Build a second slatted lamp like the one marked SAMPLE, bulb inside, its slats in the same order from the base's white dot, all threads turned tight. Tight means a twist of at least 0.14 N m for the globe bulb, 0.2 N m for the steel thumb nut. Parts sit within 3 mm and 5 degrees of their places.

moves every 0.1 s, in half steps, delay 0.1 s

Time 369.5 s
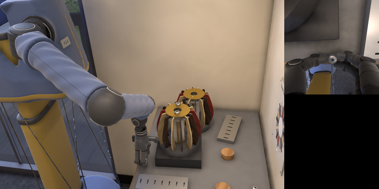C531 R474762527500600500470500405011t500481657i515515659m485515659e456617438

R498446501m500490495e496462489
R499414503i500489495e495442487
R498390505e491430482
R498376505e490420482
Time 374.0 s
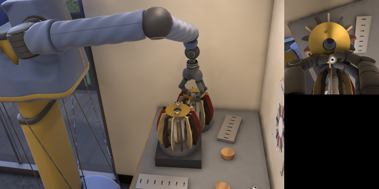C531 R546713594500600500584500446012t500481658i515515660m485515659e500578509

R497496503t500510496i500490494
hold
hold
R497498503
hold
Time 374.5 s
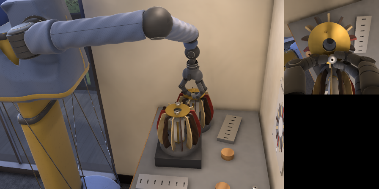C531 R546713594500600500584500446012t500481658i515515659m485515659e500578509

hold
R497498503499516498500
R497498503499534498500t500507497i500492496m500493496
R497498503500556500500t500506498i500493497m500494497
R497498503500576500500t500505498i500494497
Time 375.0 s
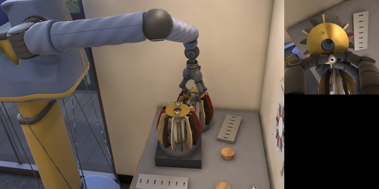C531 R546713595500600500574500432012t500480658i515515659m485515659e500579508

R499498504500590500500m500495497
R499498504500596500500t500504498i500495497
R499500503500600500500
R499498503499600498500
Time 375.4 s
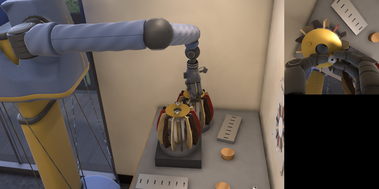C531 R547713595500600500515500401013t500480658i515515660m485516659e500587506

R499498503497598499500m500496498
R501500502498600501500
R501498502500600500500i500496498
R501498502499598498500t500504499
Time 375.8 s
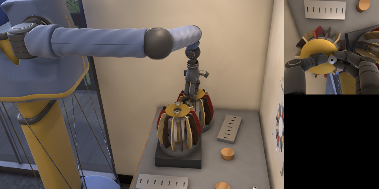C531 R547713595500600500444500417013t500480658i515515659m485516659e500595504

R498498501499598498500e499528498
R500498500500600500500
R498498501500598500500
R498500501500598500500
